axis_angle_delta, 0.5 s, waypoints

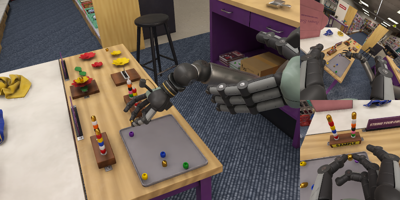R 763 -156 91, 78 24 -57, 31 -95 4, 11, tips 0 -15 145, 23 49 147, 0 14 148, -23 -22 98. L 475 173 433, 70 -70 -15, -61 -68 41, 126, tips 0 76 145, 23 -74 147, 0 -74 147, -23 -74 147. Base. Camera 571 630 668, 14 -84 -53, -99 -8 -12

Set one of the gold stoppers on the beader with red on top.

right position: 1.3 -11.1 5.0; rotation: 0.07 0.03 1.00 2.8; gripper: 0.0; thumb: 0.0 0.5 -0.2; index: 0.0 0.0 0.0; middle: 0.0 -0.6 -0.2; ring: 0.0 0.0 0.0
left position: 0.0 0.0 0.0; rotation: 0.77 -0.61 0.19 0.1
base: 0.0 0.0 0.0
